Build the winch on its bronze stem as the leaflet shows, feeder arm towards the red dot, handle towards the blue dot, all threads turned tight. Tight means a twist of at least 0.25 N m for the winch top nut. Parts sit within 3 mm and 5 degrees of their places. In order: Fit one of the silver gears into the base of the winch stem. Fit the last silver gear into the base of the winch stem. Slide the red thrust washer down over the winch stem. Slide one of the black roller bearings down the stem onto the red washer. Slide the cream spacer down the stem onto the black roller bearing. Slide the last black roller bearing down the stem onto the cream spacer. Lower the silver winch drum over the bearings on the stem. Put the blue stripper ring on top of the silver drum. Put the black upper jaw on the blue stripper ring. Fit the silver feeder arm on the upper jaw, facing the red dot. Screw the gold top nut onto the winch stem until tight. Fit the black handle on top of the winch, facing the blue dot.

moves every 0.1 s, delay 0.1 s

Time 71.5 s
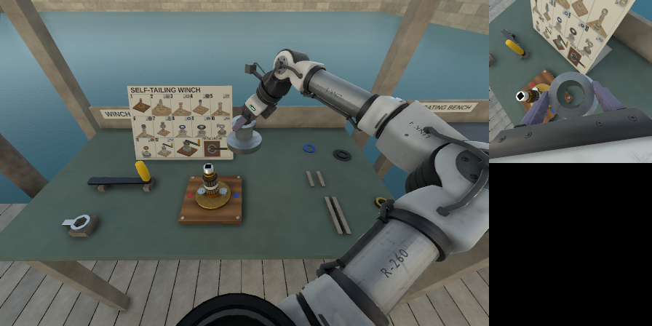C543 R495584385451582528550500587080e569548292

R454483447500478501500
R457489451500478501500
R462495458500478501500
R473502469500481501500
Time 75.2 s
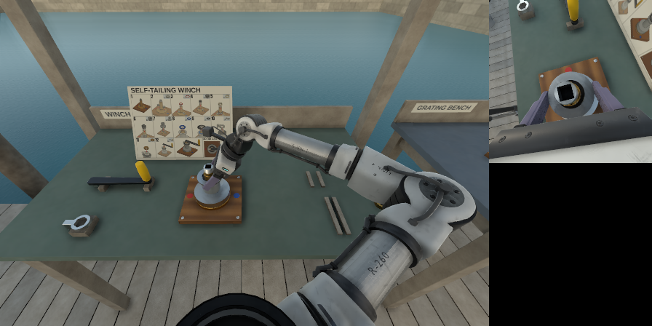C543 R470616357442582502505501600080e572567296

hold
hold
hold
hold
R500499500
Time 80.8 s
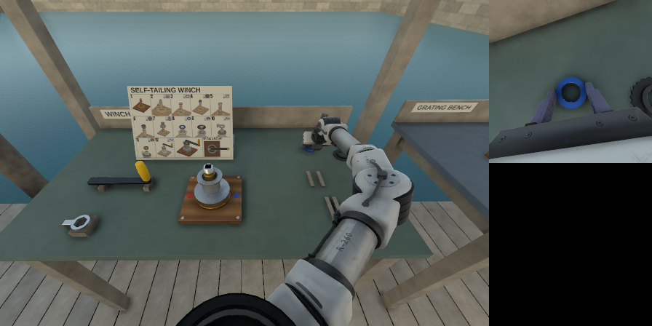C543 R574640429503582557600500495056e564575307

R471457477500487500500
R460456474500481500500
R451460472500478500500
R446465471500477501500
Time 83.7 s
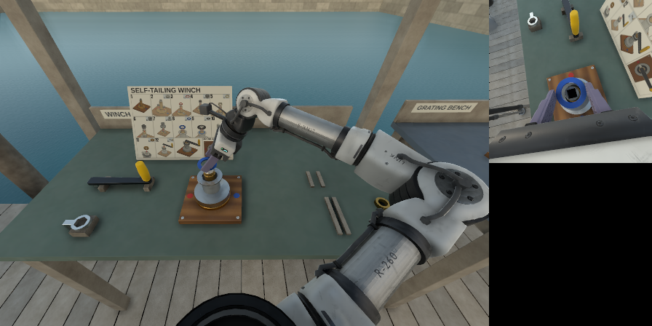C543 R471600357443582503505500600056e572561295

R500510500
R500511500
R500511500
R500511500
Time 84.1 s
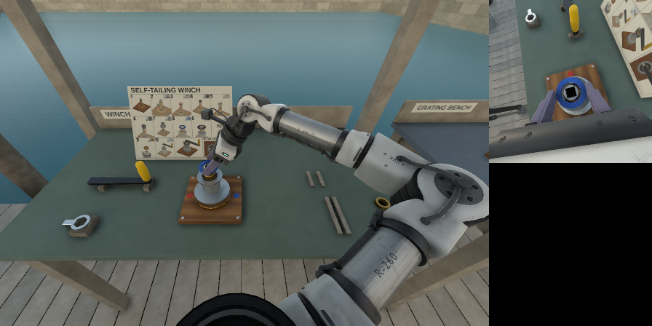C543 R471604357443582503505500600056e572561295

R500511500
R500511500
R500510500
R500509500
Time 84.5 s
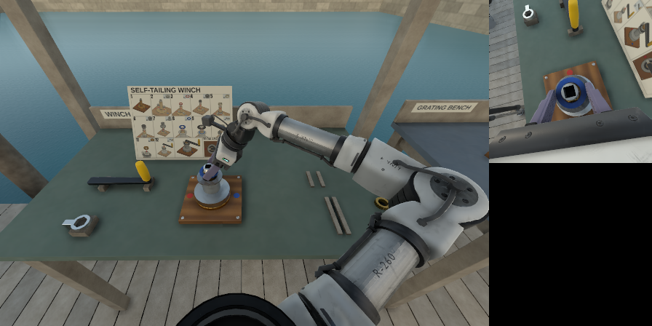C543 R471608357443582503505500600056e572563295

R500509500
R500508500
R500506500
R500503500
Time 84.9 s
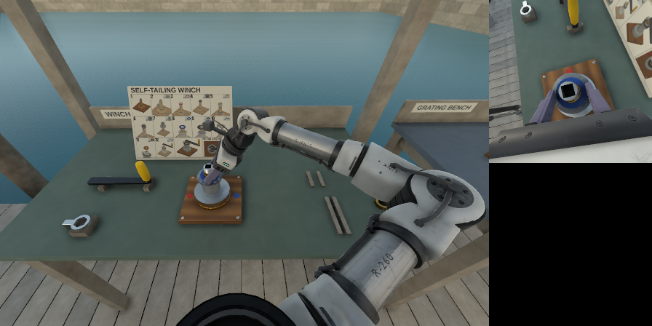C543 R471612357443582503505500600056e572565295

hold
hold
R500501500500500500514
R500500500
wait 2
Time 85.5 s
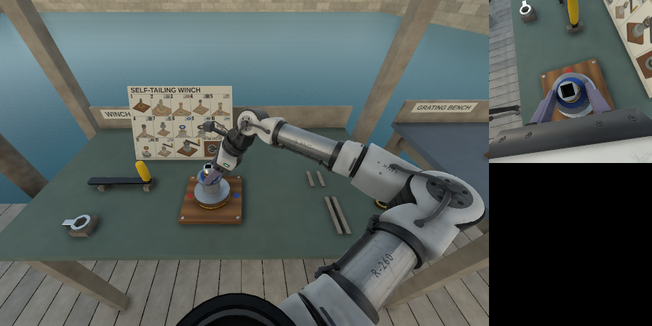C543 R471612357442582503505500600057e573565295

hold
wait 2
R501498500
R505494501
R513489503500502500500
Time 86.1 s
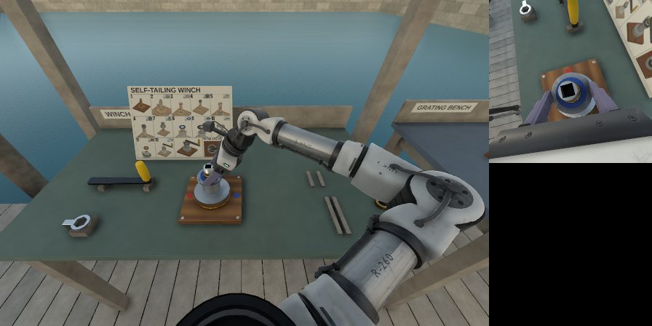C543 R471612357442582503505500600070e573565295

R528485510500508500500
R543484517500515500500
R555487523500520500500
R561493527500523500500
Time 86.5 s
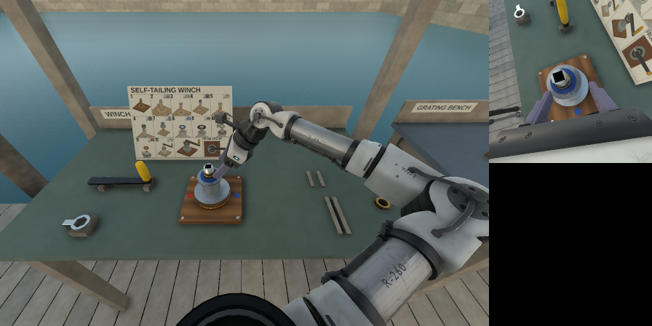C543 R482607361443582509516500599070e576563289

R563498529500523500500
R564501530500523500500
R564503531500522499500
R564504531500522499500e503494488
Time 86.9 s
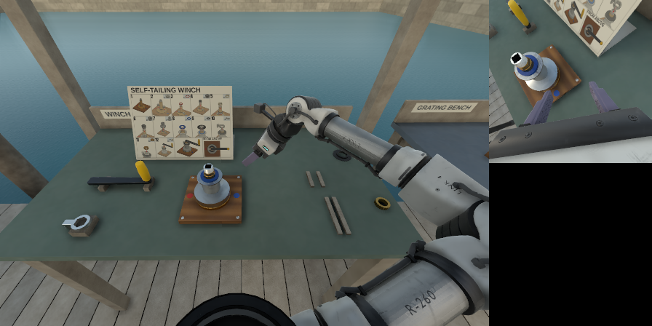C543 R507605372449582526546500589070e581562278

R563506530500522500500e502495491
R564507530500522500500
R563508530500521500500
R563509530500521499500
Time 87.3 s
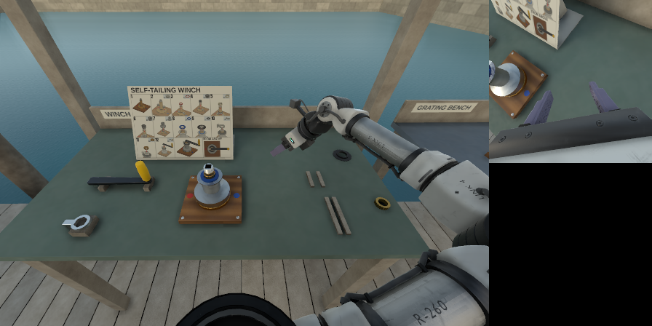C543 R533607385459582540571501571070e582560274

R563511530500522499500
R563512530500523500500
R563513530501523500500
R563514530500523499500
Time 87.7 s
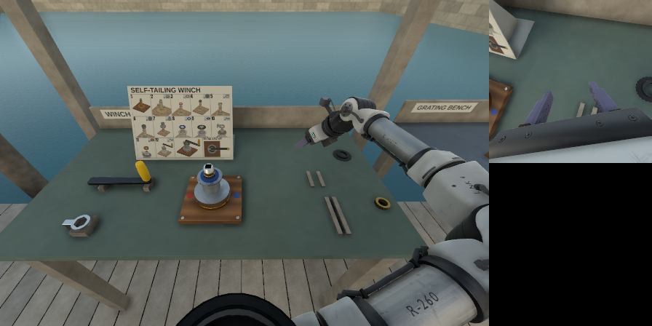C543 R559611397473582551589501546070e581562277

R563516529500523499500
R562518529500524500500
R561523528500526500500
R558526527500527499500
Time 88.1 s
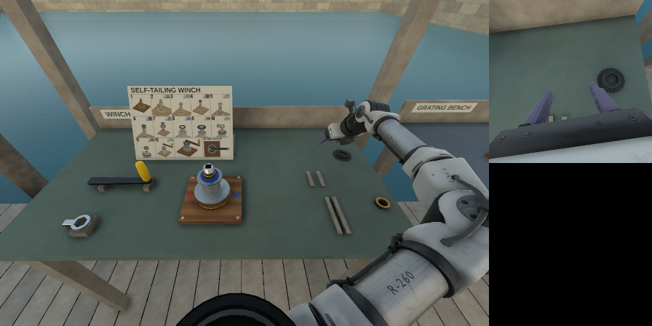C543 R585617408491582556599501515070e578565286

R548528522500526499500
R537529517501524499500
R521524510501518499500
R509517505500512499500
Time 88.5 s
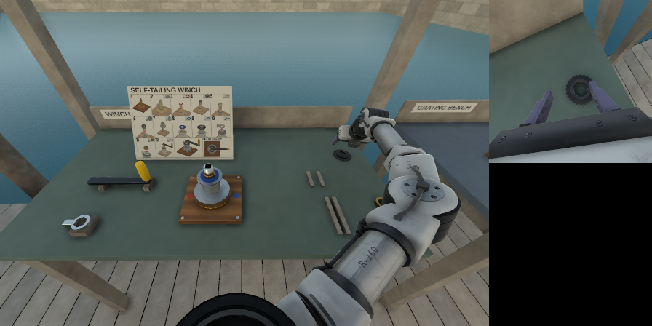C543 R606628417511582556598501480070e571571299

R502508502
hold
hold
hold
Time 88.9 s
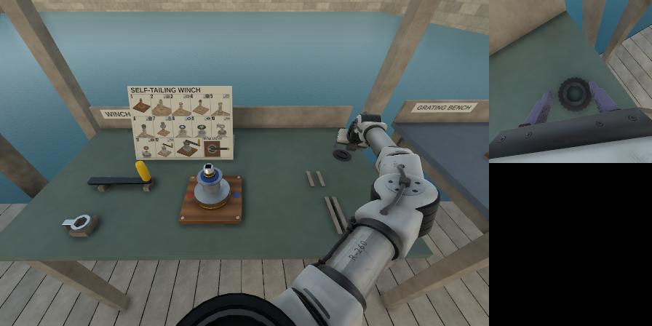C543 R608632418518582554595500469070e569573301

hold
hold
R499501500
hold
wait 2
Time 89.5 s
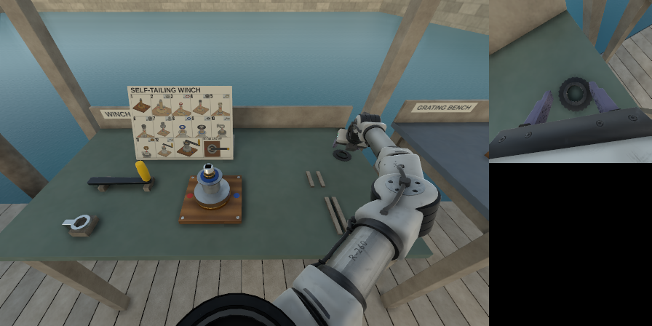C543 R608633418518582554595500469070e569573301

R501506500
R502512500
R503517500
R502517501
R501514501
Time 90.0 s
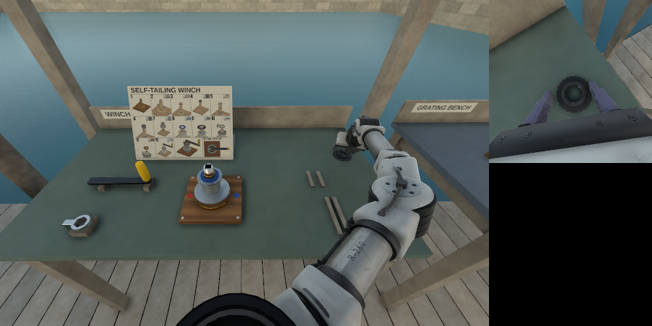C543 R609637418518582554595500469070e569575302

R500510500
hold
hold
hold
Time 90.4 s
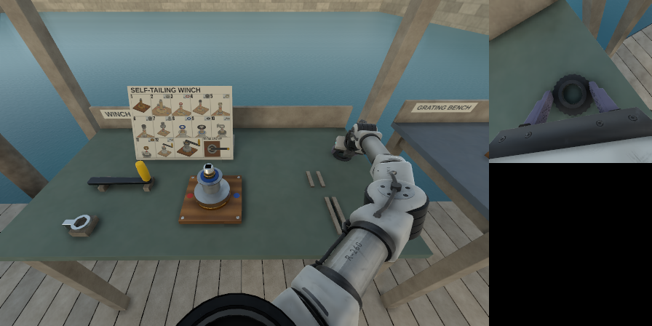C543 R609641419518582555595500470070e569578303

hold
R500501500500501500460
R500501500500501500460
R500501500500500500460
R500501500500500501460
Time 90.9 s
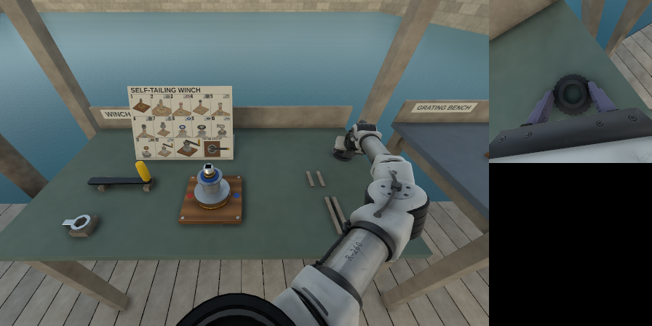C543 R609641419518582554595499469059e569577303

R500501500500500501460
R500501500500500500490
R499497499500500500490
R497491497500500500490
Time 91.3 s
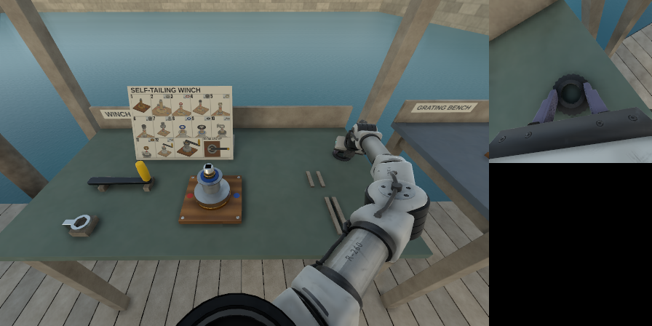C543 R609641418518582555595500469050e569578302

R490479493500497500500
R479467487500491500500
R466459484500485500500
R454460482500479501500
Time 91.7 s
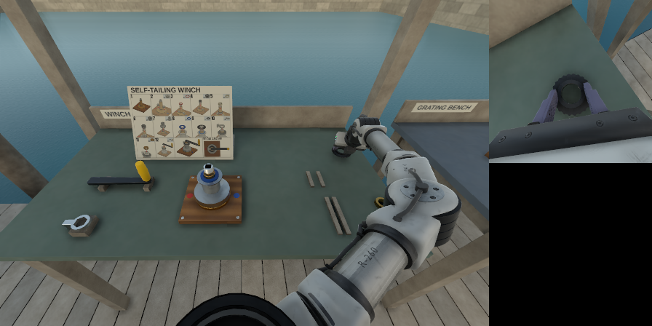C543 R603631415514582556597500476050e572571297

R445464482500475501500
R440469481500474500500
R438472481500474500500
R437475480500475500500
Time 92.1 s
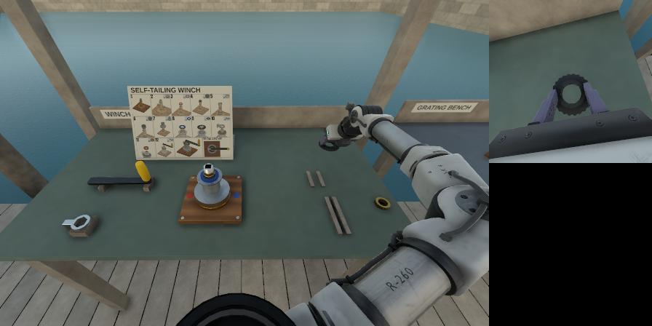C543 R581617407496582557600499509050e578562285

R437477479499475501500
R436479479499475501500
R436481478500476501500e501493493
R435483477500476500500e500493495
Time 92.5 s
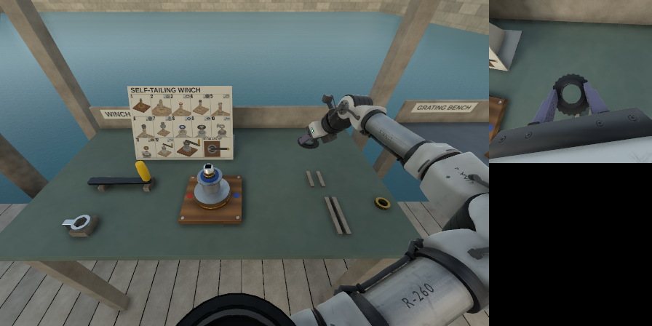C543 R556609399476582552591500542050e580559279

R436483475500476500500
R436485475500475501500
R436486474500476501500
R436487473500476501500
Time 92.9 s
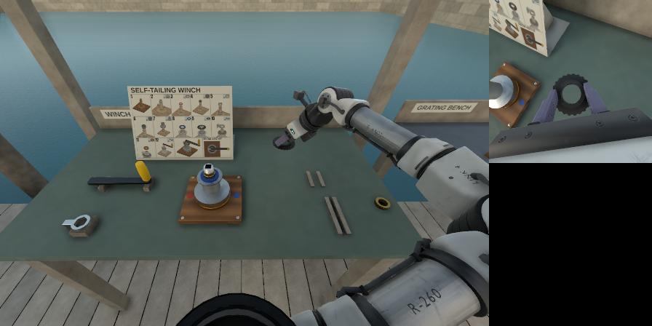C543 R530602389461582542572500569050e580557277

R437488471500476500500
R438489471500475500500
R438490470499474500500
R438492469499474501500
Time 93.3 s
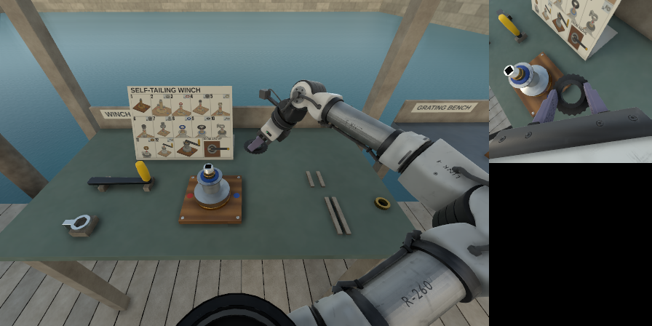C543 R505597377449582526545499589050e578557282

R440494467500473501500
R441496466500471500500
R448500469500471500500e483506530
R459504475500473500500e483509529
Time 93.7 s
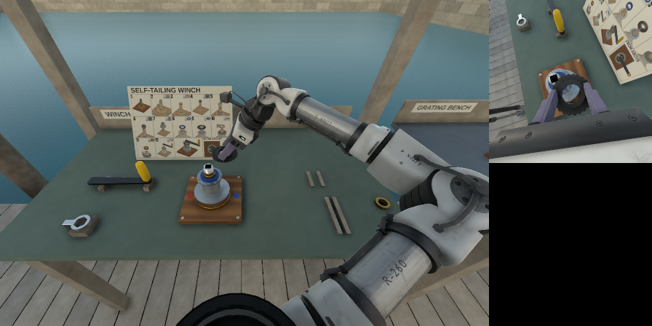C543 R480595363443582504508500600050e573560292

R474507482500479501500e487511522
R487507490500486501500e492510514
R496505496500492500500e496506507
Re498501503
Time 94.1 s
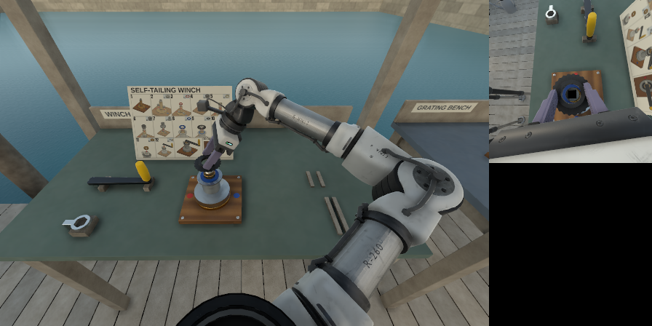C543 R471598357444582489481500598050e568563301

R500501500
hold
hold
hold
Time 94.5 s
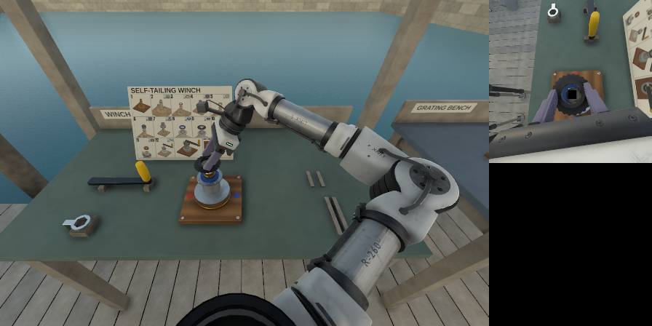C543 R471599357444582488479500598050e568564301

R500502500
R501506500
R501509500
R501510500
R500511500
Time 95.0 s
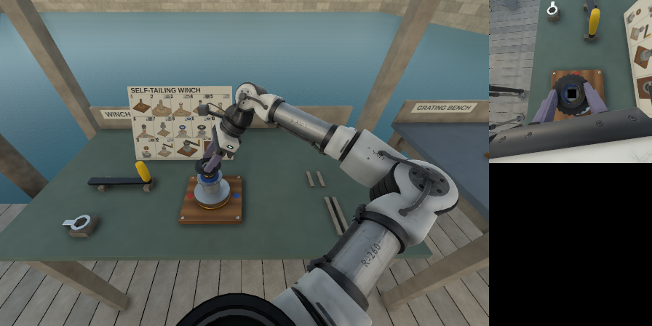C543 R471601357444582488479500598050e568565301

R500511500
R500512500
R500512500
R500511500
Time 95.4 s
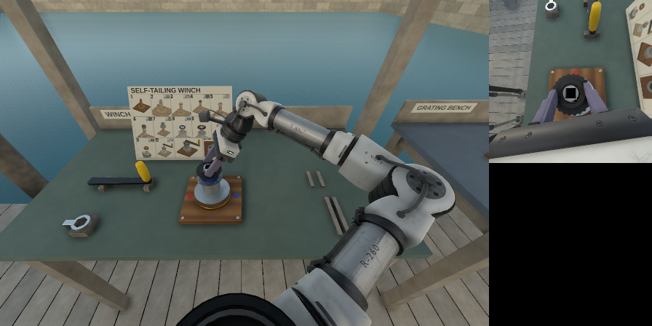C543 R471606357444582488479500598050e568567301

R500510500
R500509500
R500508500
R500505500
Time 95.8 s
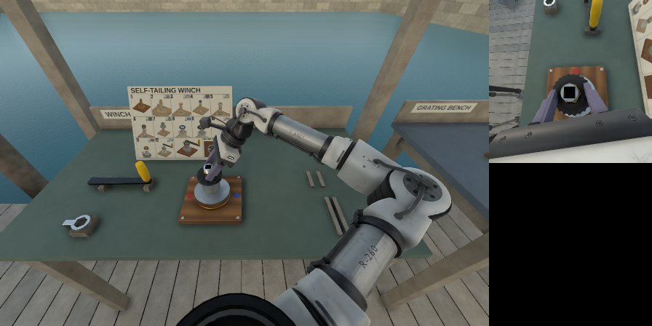C543 R471610357444582488479500598050e569569301

hold
hold
R500501500500500500518
R500500500
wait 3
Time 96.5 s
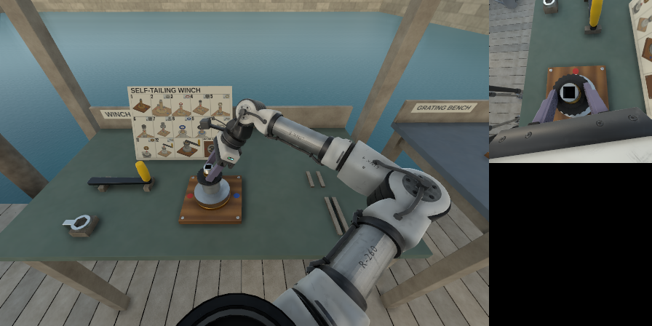C543 R471610357444582488479500598053e569570301

hold
R500499500
R500498500
R500492500
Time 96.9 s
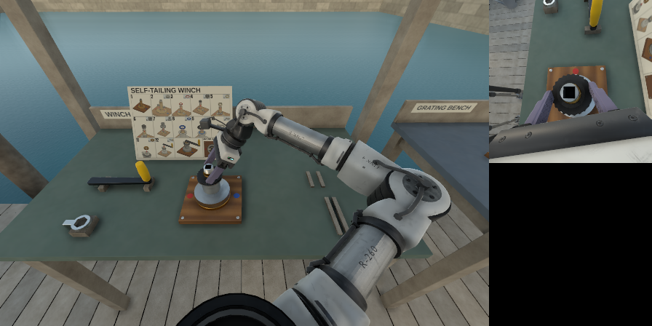C543 R471610357444582488479500598068e569570301

R497485499
R480481494500501500500
R460482488500503500500
R443488483500503500500e477478520
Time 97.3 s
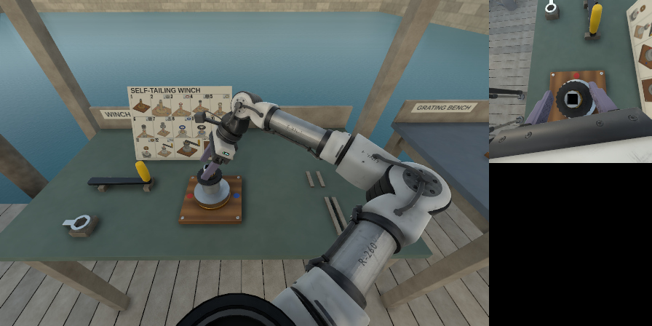C543 R466604355444582489480500598068e568567302

R436495481500503500500
R433501481499503500500
R433505481500504500500
R432508481500503500500
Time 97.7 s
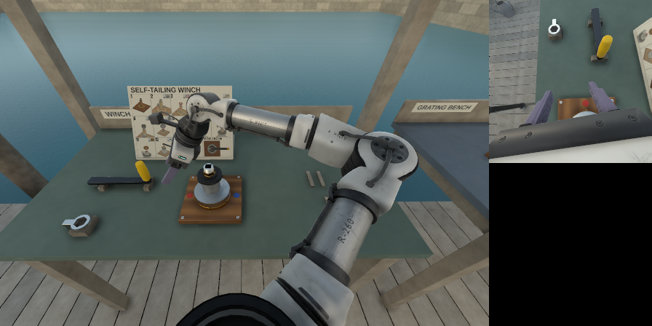C543 R440602348444582491485500599068e556558312

R433509481500503501500
R433511482500503501500
R434513482500503501500
R434515482500503500500e441492521
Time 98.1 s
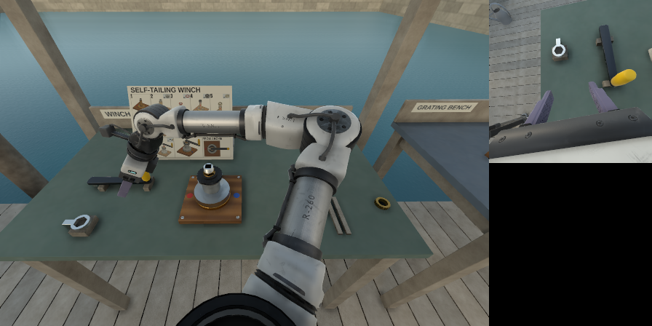C543 R416606341443582493488500599068e537552323

R435518482500504500500e439504521
R436523483501504500500e439507517
R439527484501504501500
R450530487500503500500
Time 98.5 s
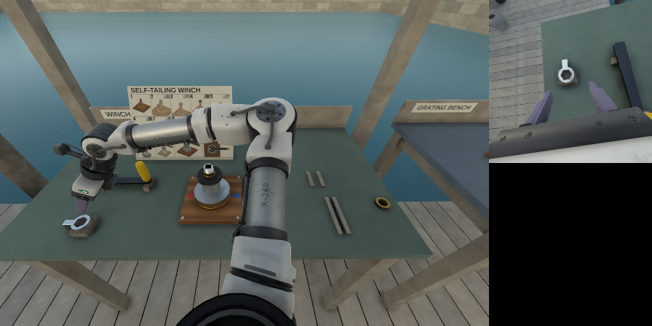C543 R387614332443582496493500600068e512552331

R463530490500503500500
R479526495
R491519499
R498510501
